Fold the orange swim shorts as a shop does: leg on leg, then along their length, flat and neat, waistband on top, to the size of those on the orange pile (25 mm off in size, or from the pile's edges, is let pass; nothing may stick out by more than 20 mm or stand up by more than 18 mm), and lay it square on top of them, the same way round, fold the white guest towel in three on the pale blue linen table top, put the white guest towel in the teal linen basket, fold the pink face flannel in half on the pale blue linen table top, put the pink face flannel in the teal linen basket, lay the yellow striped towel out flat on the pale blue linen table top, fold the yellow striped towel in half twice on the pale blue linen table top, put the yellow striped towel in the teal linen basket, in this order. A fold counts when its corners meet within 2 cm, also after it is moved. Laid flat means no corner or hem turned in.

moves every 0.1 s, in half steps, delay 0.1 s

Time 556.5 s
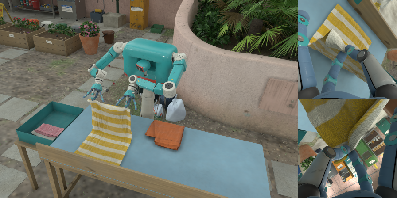C533 R407748619478568430480427435000t500498622i585500618m500510625r417500619e391735725 L475746597478568430480426435000t500503625i575500622m500490625r425500622e551707610

hold
hold
hold
B495500500
B483500500
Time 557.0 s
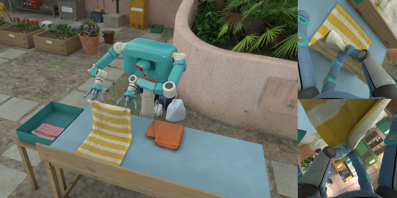C533 R407748619478568430480427435000t500498622i585500618m500510625r417500619e391735725 L475746597478568430480426435000t500503625i575500622m500490625r425500622e551706610

B468500500
B456500500
B453500500
L519494519 B457500500
B468500500
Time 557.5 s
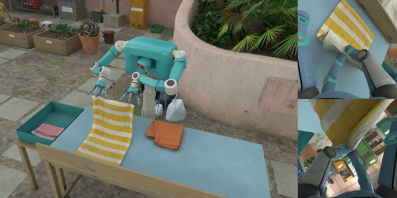C533 R414747636478568429480426435000t500498622i585500618m500510625r417500619e399735742 L482746614478567430481426435000t500503625i575500622m500490625r425500622e560707626

B483500500
hold
hold
hold
R492504512
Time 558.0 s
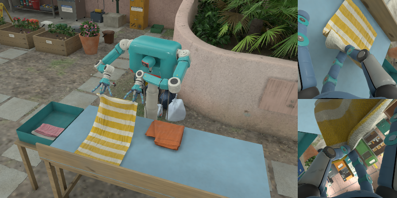C533 R418748642478568430481427435000t500498622i585500618m500510625r417500619e402735752 L486746620478568430481426435000t500503625i575500622m500490625r425500622e561707635

hold
hold
hold
L494502512
hold
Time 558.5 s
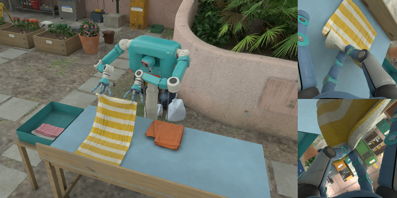C533 R418748643479568430481427435000t500498622i585500618m500510625r417500619e402735753 L485746621478568430481426435000t500503625i575500622m500490625r425500622e561707635

R502500506500500500500 L504500504500500500500
hold
hold
hold
hold
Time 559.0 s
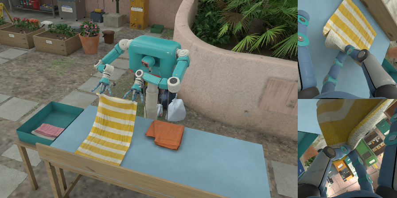C533 R418747643479568430481427435000t500498622i585500618m500510625r417500619e401735752 L486746621478567430481426435000t500503625i575500622m500490625r425500622e561707635

hold
L496502508
hold
hold
hold
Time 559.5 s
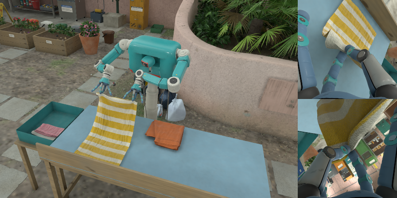C533 R418747643479568430481427435000t500498622i585500618m500510625r417500619e402735752 L486746621478567430481426435000t500503625i575500622m500490625r425500622e561707635

hold
hold
hold
hold
hold
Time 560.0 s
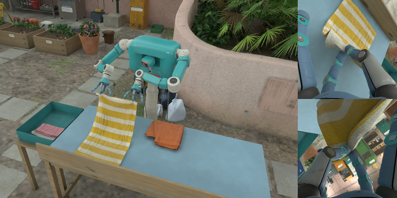C533 R418747643479568430481427435000t500498622i585500618m500510625r417500619e402735752 L486746621478567430481426435000t500503625i575500622m500490625r425500622e561707635

hold
hold
hold
R496504506 L498504508
R496514506e518516437 L498514508e520504491
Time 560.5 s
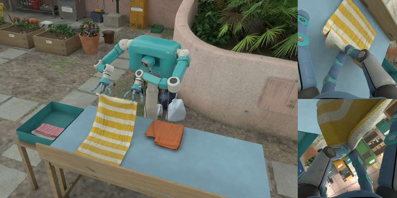C533 R418747643479568430481427435000t500498622i585500618m500510625r417500619e402735752 L486746621478567430481426435000t500503625i575500622m500490625r425500622e561707635

R496530504e526538437 L498528508e518516489
R496544504e528552439 L496542506e518530489
R496554506e528556441 L496552506e518536491
R496552506e524554441 L498552508e518538491
R496548506e520550439 L498548508e518538491
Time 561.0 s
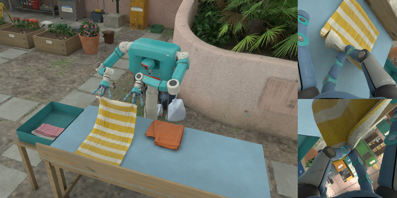C533 R418756643479568430481427435000t500498622i585500618m500510625r417500619e405746753 L486754621478567430481426435000t500503625i575500622m500490625r425500622e561713634

R496546506e518546439 L498546508e518538491
R496544504e516544439 L498542506e518536491
R498544504e518544439 L496542508e518536491
R498542506e518544439 L496542508e518534491
R496540506e516542439 L498540508e518532489
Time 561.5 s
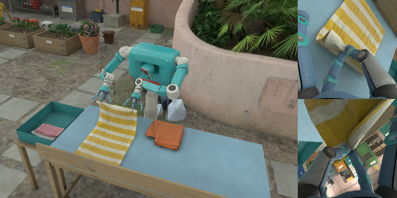C533 R418768643479568430481427435000t500498622i585500618m500510625r417500619e408760752 L486766621478567430481426435000t500503625i575500622m500490625r425500622e561723634

R496532504e514540436 L498530506e518530489
Re516526435 L498516508e518516489
hold
hold
hold
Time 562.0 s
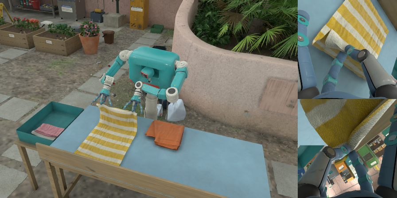C533 R418773643479568430481427435000t500498622i585500618m500510625r417500619e411770751 L486772621478567430481426435000t500503625i575500622m500490625r425500622e561729633

hold
hold
hold
R498508512 L498506512
R499514516502500498500 L499512518502500498500
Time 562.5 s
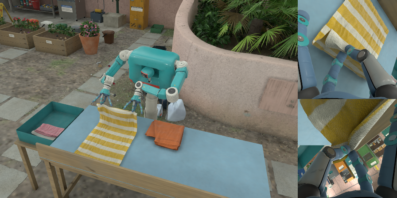C533 R418773643479568430481427435000t500498622i585500618m500510625r417500619e411769751 L486772621478567430481426435000t500503625i575500622m500490625r425500622e561729633

R499516520504500498500 L499516524504500498500
R499518524506502498500 L499518526506500498500
R501522530506502498500 L501522530506500496500
R501526532506500498500 L503524534508500496500
R501530536508500498500 L503528538508500496500
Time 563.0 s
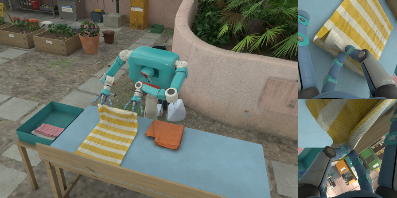C533 R419777648479571433480430432000t500498622i585500618m500510624r417500619e411770755 L486776626479570432480429433000t500503625i575500622m500490625r425500622e560731634

R503532536508502496500 L501530538508500496500
R503534538508502496500 L503532538510502496500
R503534538508500496500 L505534538510502496500
R503534538510500498500 L503534540510500496500
R503534536510502498500 L503534538510500496500
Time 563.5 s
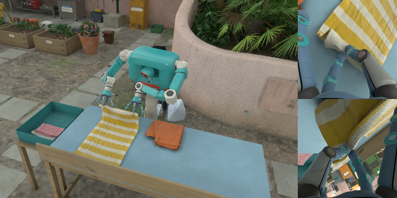C533 R420785657481576438477436427000t500498622i585500618m500510624r417500619e412772763 L488783634480576438478435427000t500503625i575500622m500490625r425500622e559737637

R503536534508502496500 L505534536508500496500
R505536534508502496500 L505534536508500496500
R505536536508500498500 L505534536508500496500
R505538536508500498500 L507534536508502496500
R505538534506502498500 L509536534508502496500t500473479
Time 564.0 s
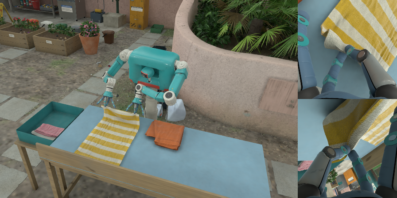C533 R422793665483582445475443422000t500498622i585500618m500510624r417500619e414772769 L489792643482581445476442422000t500503625i575500622m500490625r425500622e558742640

R505538532506502498500 L507538532508500496500
R505538532508500498500 L507538532508500496500
R505538532508500498500 L507538534508500496500
R507540534506502496500 L507536532506500496500
R507540532506502496500 L509538532506502498500
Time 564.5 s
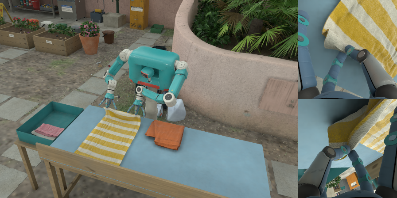C533 R424803673484586451474449418000t500498622i585500618m500510624r417500619e417773776 L491801650484586451474449418000t500503625i575500622m500490625r425500622e559748643

R505540532508500498500 L509538532508502498500
R505538532508500498500 L507538530508500496500
R505536532506502498500 L505534528506500496500
R503534528506502498500 L505532528506502496500
R503530524506502498500 L505528524506502496500
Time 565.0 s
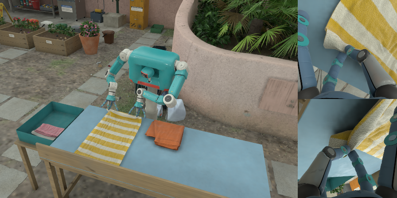C533 R427812681486589457472455415000t500498622i585500618m500510624r417500619e419773782 L494811657486589457473454415000t500503625i575500622m500490625r425500622e560753647

R503526520504500498500 L505524520506500498500
R501522518504500498500 L505520518504500498500
R501518518 L503516516504500498500
L500512512
hold
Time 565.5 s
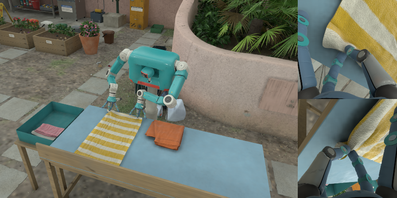C533 R428817685487591461471459414000t500498622i585500618m500510624r417500619e421773785 L495816661487591461472459413000t500503625i575500622m500490625r425500622e560756649

R496506504
hold
hold
hold
hold
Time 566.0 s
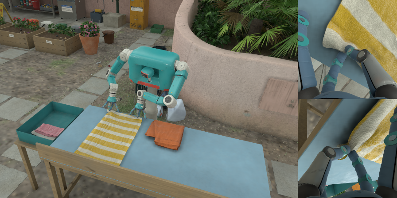C533 R428818685487591461471459414000t500498622i585500618m500510624r417500619e421773785 L495816662487591462472459413000t500503625i575500622m500490625r425500622e560757649

R498508506 L502504506
hold
hold
R496506504
hold
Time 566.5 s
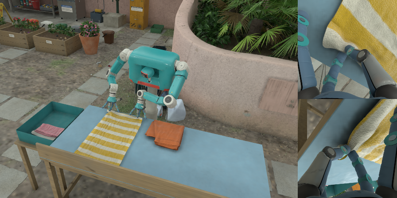C533 R428818685487591461471459414000t500498622i585500618m500510624r417500619e421773785 L495816662487591462472459413000t500503625i575500622m500490625r425500622e561757649

R498506506502500500500 L500506506
R498508510 L500508510502500498500
R498510512504500498500 L502508514504500496500
R500512514506500498500 L502510514504500496500
R500510512 L502510514504500498500
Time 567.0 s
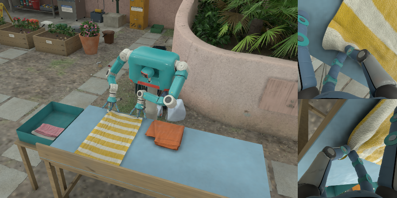C533 R428819686488592463471461413000t500498622i585500618m500510624r417500619e421773785 L495817663488592463471461412000t500503625i575500622m500490625r425500622e561757650

R500510512504500498500 L502510514504500498500
R498510510 L502506512504500498500
L500504508
hold
hold
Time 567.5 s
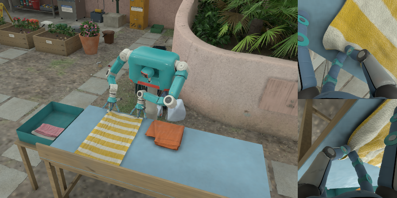C533 R429820687489593466471464411000t500498622i585500618m500510624r417500619e421773785 L496819664489593466471464411000t500503625i575500622m500489625r425500622e561758650

hold
Rt500518486i501500499m500470476r497500498 Lt500477483i502500499m500533474r498500499
Rt500501495i504500497m500487489r496500497 Lt500496493i510500495m500515488r489500495
R498504506502500500500t500484500i507500495m500510497r492500494 Lt500517499i516500490m500491497r483500490
Rt500475501i508500494m500519499r487500490 L500504506502500498500t500526500i515500490m500481498r485500491
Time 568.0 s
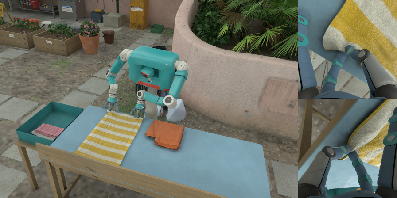C533 R429820687489593466471464411000t500497622i584500618m500510624r416500618e421773785 L496819664489593466471464411001t500504624i578500621m500490625r422500620e561758650

R498504508t500475502m500522501 L500502508t500523499i511500492m500477500r489500492
R500506510502502500500t500486501m500514502 L500502508t500513499i507500495m500485501r493500494
Rt500496501i503500497m500505501r497500497 L500502510502502498500t500504500i504500496m500494501r497500497
R498504508502500498500i503500497r499500499 L502502510m500499501r497500497
R498502510t500501500i504500497 L502502508502500498500t500499500
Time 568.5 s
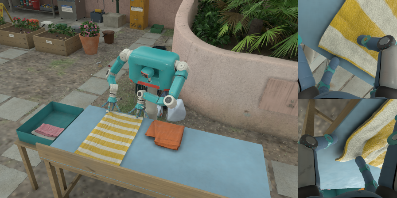C533 R429820688489594468470466411046t500470623i591500613m500530623r404500609e421774784 L496818665489594468471466411046t500530623i596500609m500470623r407500611e561758650

R498502510502500500500i504500497 L502502510502500498500i503500497m500501500
R500504512502500500500i503500497 L502500512502500498500i503500497
R500502512504500498500i503500497 L502500514504500498500
R501500516504500498500i504500497 L503500516506500498500i503500497
R501498516504500498500 L503498516
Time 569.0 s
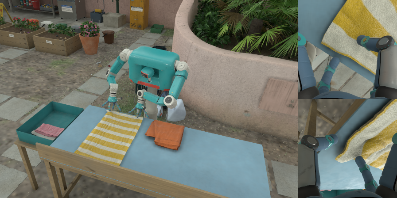C533 R430819690490595470470469410045t500471623i593500611m500529623r404500609e420773785 L497818667490595470471468410045t500529623i593500611m500470623r406500611e561758650

R501498516504500498500 L502494514504500496500
R500494512504500498500 L502492512506500496500
R498488508506500498500 L500486508506500496500
R498482504508500498500 L500480506508502496500
R496474502510500498500 L498472504508502496500
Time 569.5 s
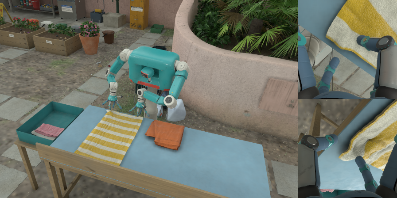C533 R430816692492596474470473408045t500471623i596500608m500529623r404500609e419773784 L497815669492596475470474408045t500529623i593500611m500471623r406500611e561757650

R496468500508500498500 L498466502508500496500
R496464502508502498500 L498462500508500496500
R496464502508502498500 L498462500508500496500
R496464498508500498500 L498462498508500496500
R494468494508500496500e469492399 L496464496508500496500
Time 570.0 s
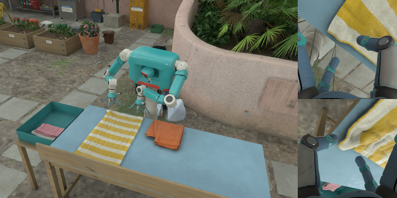C533 R430806691494598483469481407045t500471623i596500608m500529623r404500609e416772777 L497805668494598482469482407045t500529623i593500611m500471623r406500611e561753646

R492466490506500496500e459480395 L494464492508500498500
R490466488506500498500e459474395 L492464488506500498500
R492468488506500498500e463470397 L492466488506500496500
R492472488506500498500e467470401 L494470490506500496500
R492480490504500498500e475474409 L494476492504500498500
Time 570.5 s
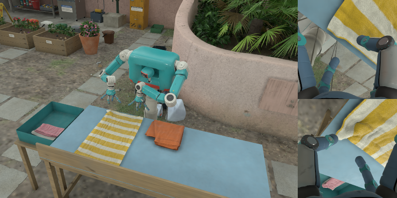C533 R429796687497599489469488406045t500471623i596500608m500529623r404500609e406766766 L496795664496599489469489406045t500529623i593500611m500471623r406500611e560747642

R494486494e485482418 L494484494502500498500
R494494500502500500500e496490428 L498494500
hold
hold
hold
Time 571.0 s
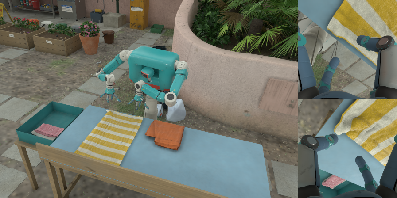C533 R428791685497600492469491405045t500471623i596500608m500529623r404500609e401762760 L495791661497600491469491405045t500529623i593500611m500471623r406500611e560745641

R494516510e496494450 L498502506
R490530514e487484460
R485542520500502498500e483480469
R483550525e487484472
R481556527502500500500e497496472
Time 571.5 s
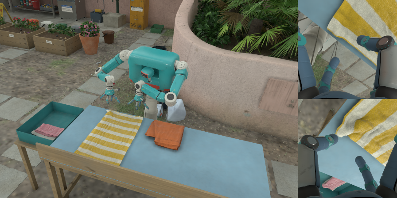C533 R427796687497600492469492405045t500471623i596500608m500529623r404500609e398758764 L495791661497600491469491405045t500529623i593500611m500471623r406500611e560745641

R481558527502500500500
R483556525
R485552522
R487548518502500498500
R490544514
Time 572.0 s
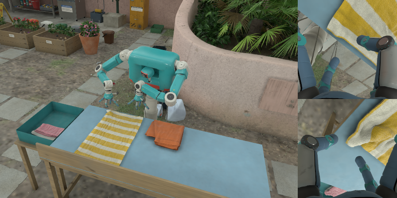C533 R423810693498600494469493405045t500471623i596500608m500529623r404500609e398756772 L495791661497600491469491405045t500529623i593500611m500471623r406500611e560745641

R494538508
R496534506
R496530506
R498528506
R498526504
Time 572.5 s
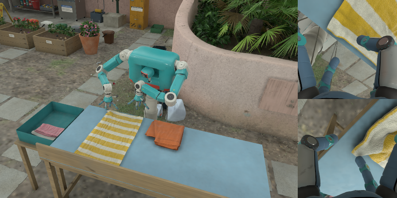C533 R422819694499600495469495405045t500471623i596500608m500529623r404500609e400759773 L495791661497600491469491405045t500529623i593500611m500471623r406500611e560745641

R498520504
R496514504
R496512506500502500500
R500508508
R502506512
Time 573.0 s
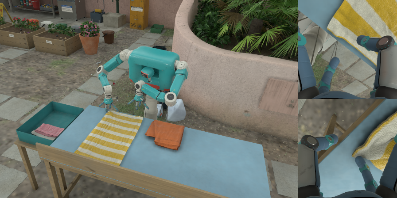C533 R422823694499600495469495405044t500471623i596500608m500529623r404500609e401760773 L495791661497600491469491405045t500529623i593500611m500471623r406500611e560745641

R507506516
R509506518
R509506518
R509506516
R509506516
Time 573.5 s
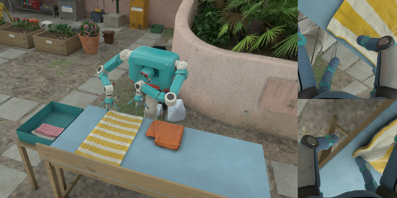C533 R424823696499600495469495405045t500471623i596500608m500530623r404500609e402760775 L495791661497600491469491405045t500529623i593500611m500471623r406500611e560745641

R509506518
R507506516
R502508512
Rm500499500
R498506508
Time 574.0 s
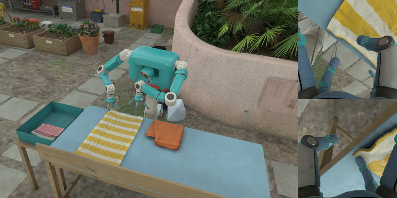C533 R427823699499600495469495405045t500471623i596500608m500530623r404500609e402760777 L495791661497600491469491405045t500529623i593500611m500471623r406500611e560745641

hold
hold
R494506506
R490506506
R486508508m500498500
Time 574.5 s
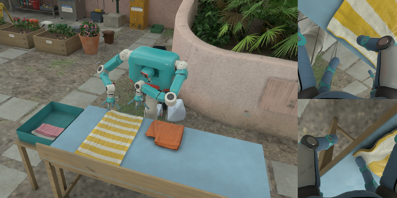C533 R427823699499600495469495405045t500471623i596500608m500530623r404500609e402760777 L495791661497600491469491405045t500529623i593500611m500471623r406500611e560745641

R486506508
R488506508m500499500
R490504506
R494496506
R496488504m500501500
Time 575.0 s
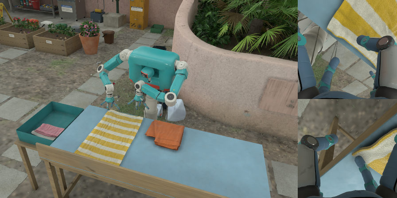C533 R425823700499600495469495405043t500471623i596500608m500528623r404500609e402759778 L495791661497600491469491405045t500529623i593500611m500471623r406500611e560745641

R496478502
R496472502
R496470500
R498468496498500500500
R500466492498500502500
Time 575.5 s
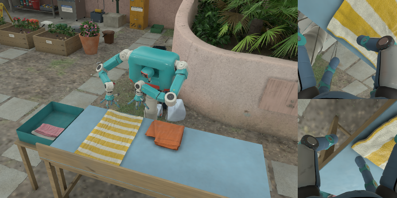C533 R424816699499600495469495405044t500471623i596500608m500529623r404500609e400757777 L495791661497600491469491405045t500529623i593500611m500471623r406500611e560745641

R502462486498500502500
R503458480
R505454476496500500500
R507450472
R507450470
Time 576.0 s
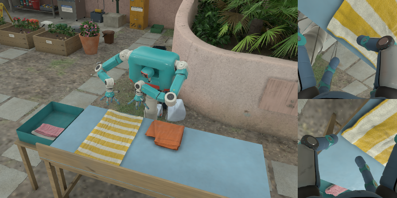C533 R426803693498600493470493405044t500471623i596500608m500529623r404500609e397756771 L495791661497600491469491405045t500529623i593500611m500471623r406500611e560745641

R507458474
R503470482498502500500e497496404
R500486492e497494420
hold
R496504506
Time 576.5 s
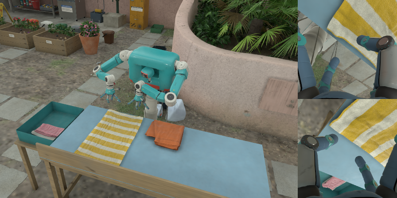C533 R428793686498600492469491405044t500471623i596500608m500529623r404500609e395754761 L495791661497600491469491405045t500529623i593500611m500471623r406500611e560745641

hold
hold
B500500504
B500500509
B500500518
